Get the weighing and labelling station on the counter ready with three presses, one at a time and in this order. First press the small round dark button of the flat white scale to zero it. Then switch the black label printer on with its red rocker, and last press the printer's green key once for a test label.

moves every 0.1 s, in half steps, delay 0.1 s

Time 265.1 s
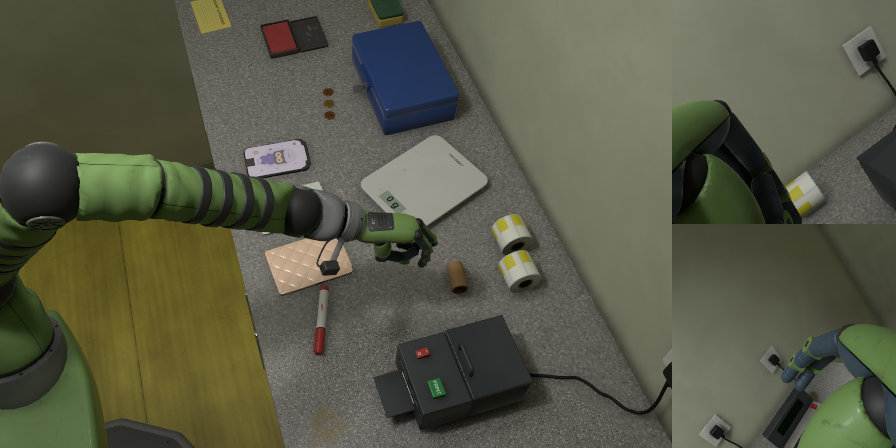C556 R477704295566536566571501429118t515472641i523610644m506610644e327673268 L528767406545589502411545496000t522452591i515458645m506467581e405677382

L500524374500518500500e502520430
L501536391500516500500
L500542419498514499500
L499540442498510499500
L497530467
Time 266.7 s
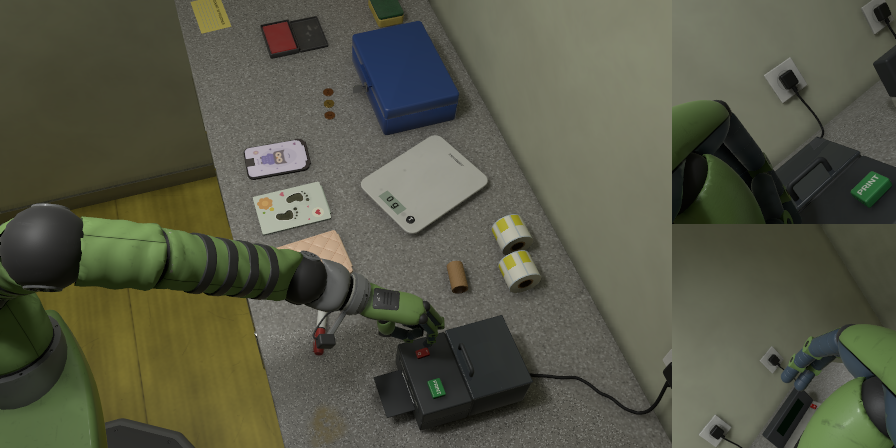C556 R477704295566535566571501429118t515472641i523610644m506610644e327673268 L529779380545589496411545508000t522452591i515458645m506467581e408685367

L498514499
L499514502
L499514502
L499514502
L499514502
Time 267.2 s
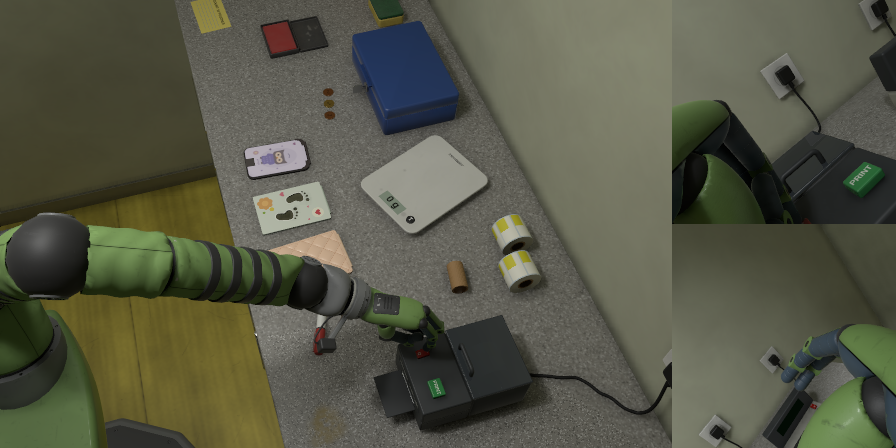C556 R477704295566535566571501429118t515472641i523610644m506610644e327673268 L529782380545589496411545508000t522452591i515458645m506467581e410687365

L497518501i500500499
L499520502
L497522501
L497524501
L499500502500500500500i500502500
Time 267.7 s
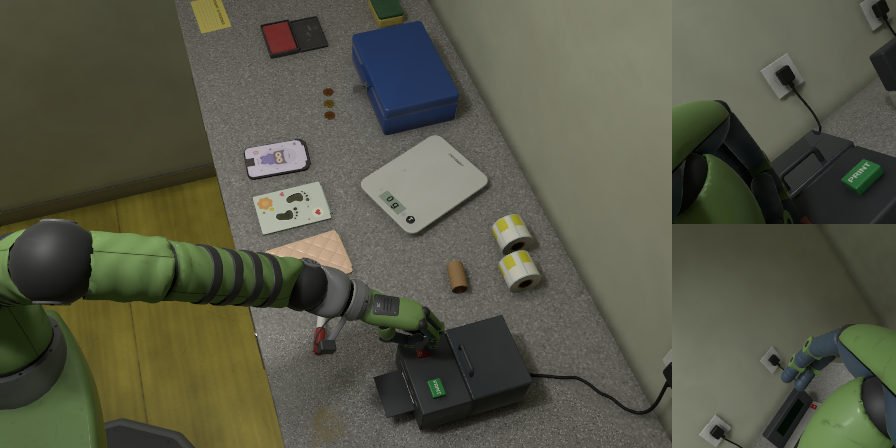C556 R476704295566535566571501429118t515472641i523610644m506610644e327673268 L530782380546589495412546508000t522452591i515457644m506466581e410688364

L497498501501500503500
hold
L499500502i500503499
hold
hold
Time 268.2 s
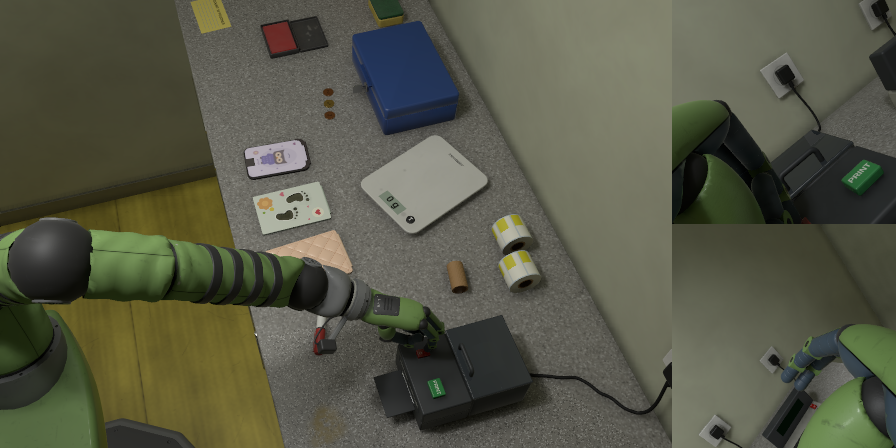C556 R477704295566535566571501429118t515472641i523610644m506610644e327673268 L530782380545589496411545508000t522452591i515458644m506467581e410688364

L494482501
L494466501
L497462501i500502499
Li500499500
hold
hold
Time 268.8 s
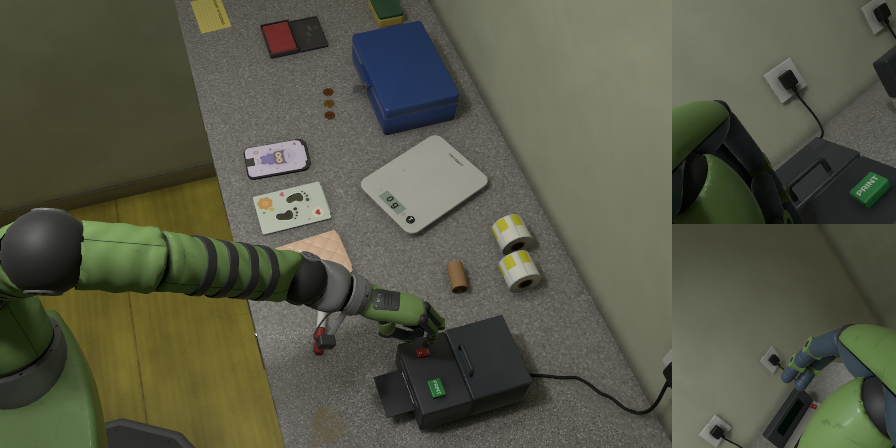C556 R477704295566535566571501429118t515472641i523610644m506610644e327673268 L529778380545589496411545508000t522452591i515459643m506467581e408685366

hold
L501492472500504500500
L505490444500508500500
L510490421500510500500e496504483
L510494421500510500500e499508483
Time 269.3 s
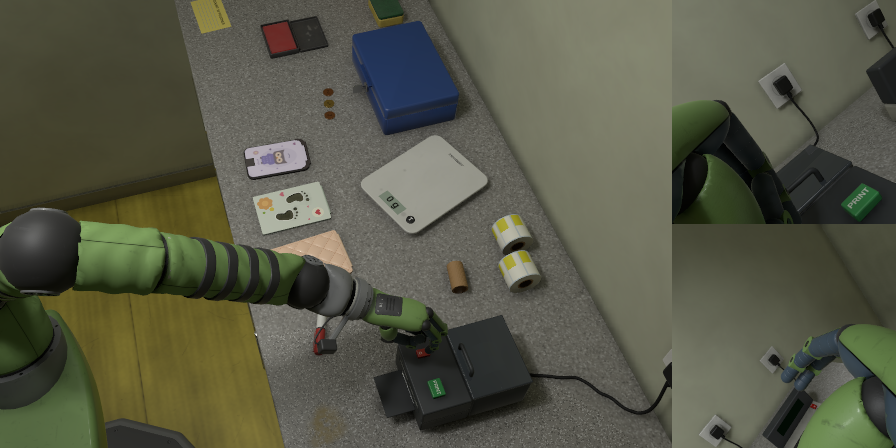C556 R477704295566535566571501429118t515472641i523610644m506610644e327673268 L531777372544589494411545512000t522452591i515459643m506467581e407685365

L508506436500510500500e504512483
L506514454e507516481
L501522472e511518483
L501524487499502497500e510516485
L499522497e510516488
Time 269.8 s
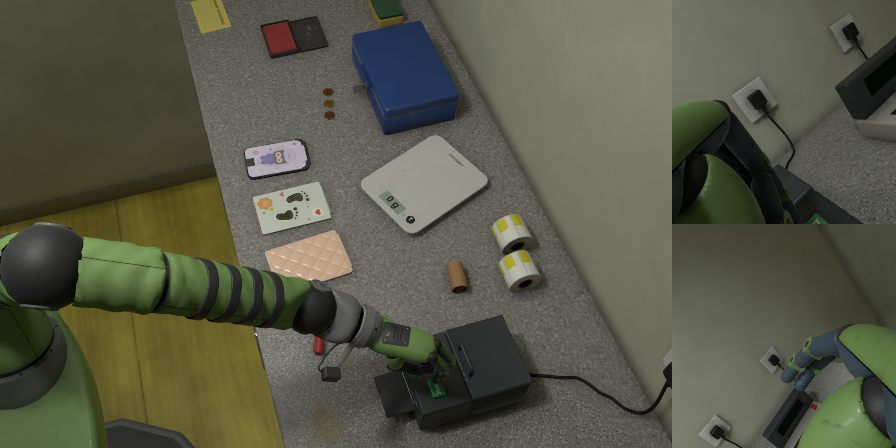C556 R477704295566535566571501429118t515472641i523610644m506610644e327673268 L532780364544589493412545515000t522452591i515459643m506467581e408688362

L499520502e509514489
L496518502e506512490
L496514502e505510492
Le503506495
L497500501
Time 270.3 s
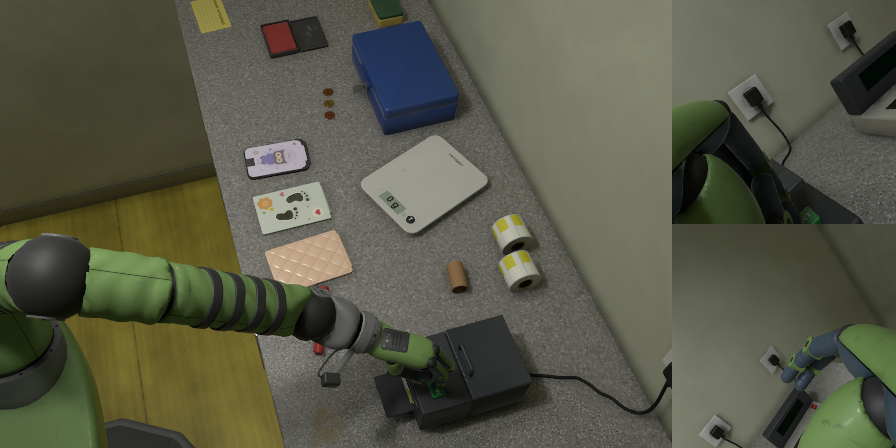C556 R477704295566535566571501429118t515472641i523610644m506610644e327673268 L532782364545589492412546515000t522452591i515459643m506467581e410690360

L499478502
L499458502i500500501
L499454502
hold
Li500500499
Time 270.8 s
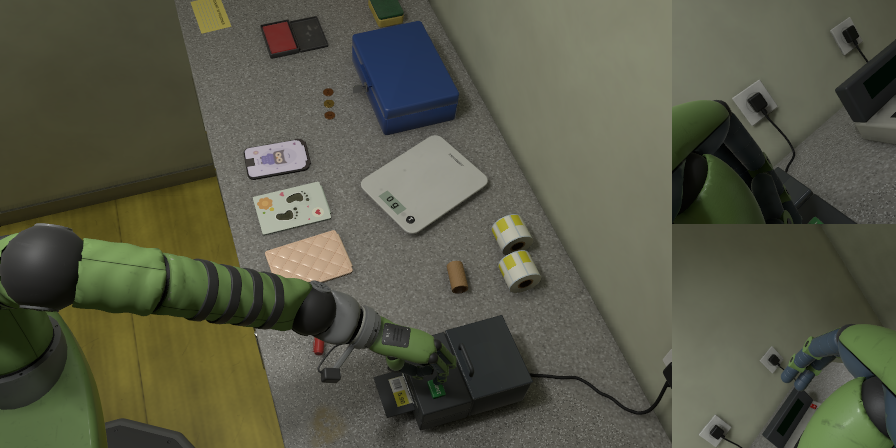C556 R477704295566535566571501429118t515472641i523610644m506610644e327673268 L532777364545589492412545515000t522452591i515458645m506467581e408687362

hold
hold
hold
L494466501
L489434502
L481398504
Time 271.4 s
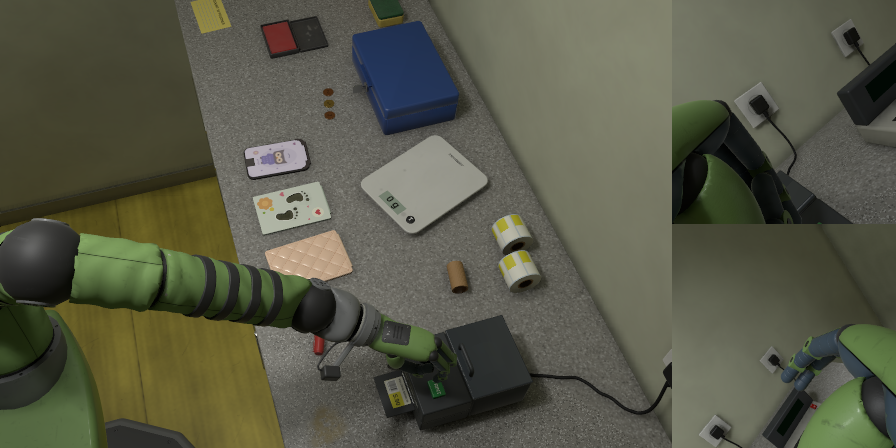C556 R477704295566535566571501429118t515472641i523610644m506610644e327673268 L532773364545589492412545515000t522452591i516459643m506467581e406684364

L470386507
L464394508
L462412507e446444565
L471444505e464462548
L482470505e480480532
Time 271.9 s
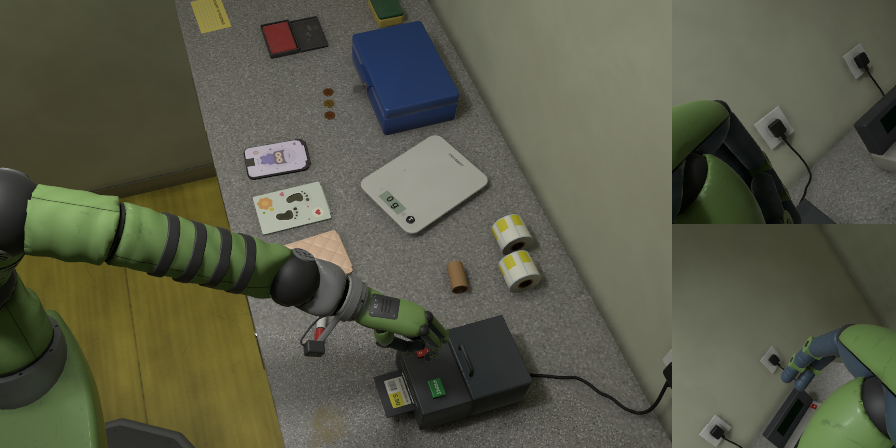C556 R477704295566535566571501429118t515472641i523610644m506610644e327673268 L526754365545589492412546515000t522452591i516459643m506467581e395673375

Le494492513
hold
hold
hold
hold
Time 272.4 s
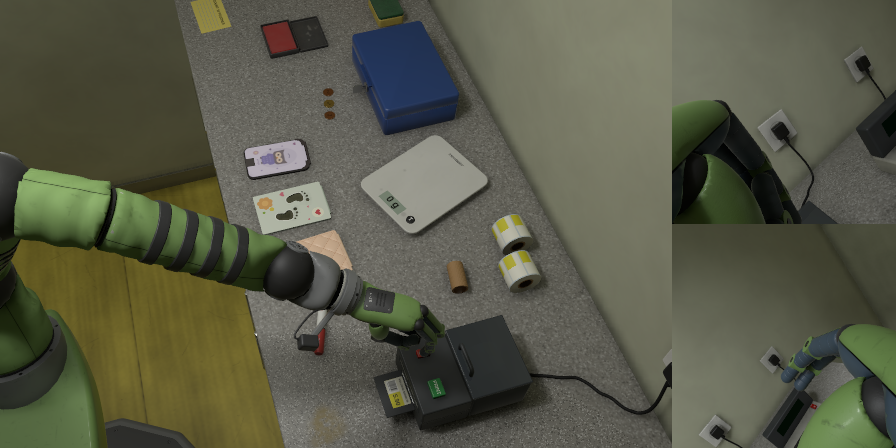C556 R477704295566535566571501429118t515472641i523610644m506610644e327673268 L525753365545589492412545515000t522452591i516459643m506467581e394672377

hold
hold
hold
hold
hold
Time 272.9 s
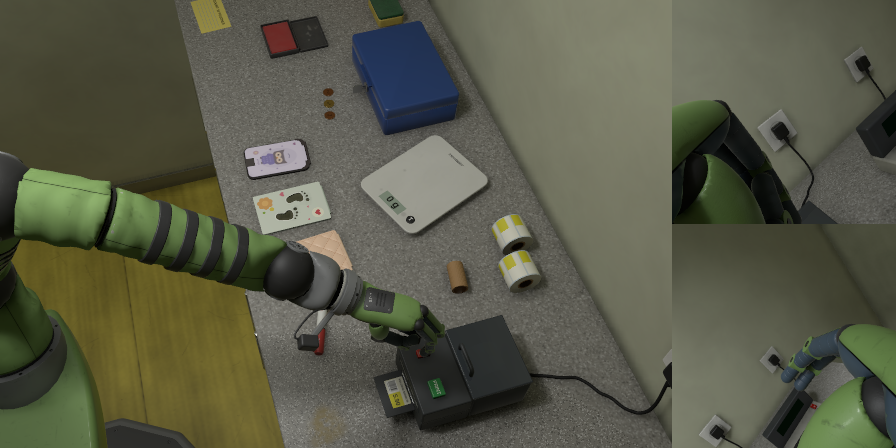C556 R477704295566535566571501429118t515472641i523610644m506610644e327673268 L525753365545589492412545515000t522452591i516459643m506467581e394672377

done
